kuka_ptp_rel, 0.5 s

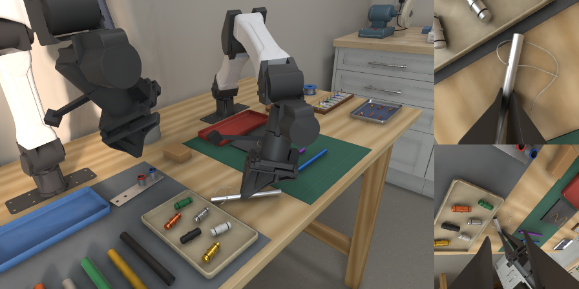R joints 9 5 92 77 58 -35, 327 -188 165, 1 54 -84, -72 59 37, 41. L joints 30 48 66 58 73 80, 439 -25 16, -2 -32 -95, -75 63 -20, 11. Camera 801 -412 417, -66 59 -47, 69 72 -7

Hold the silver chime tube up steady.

L: PTP_REL {A1 -0.44, A2 -0.41, A3 1.83, A4 -1.67, A5 -1.03, A6 1.33}
L: GRIP(0.8)
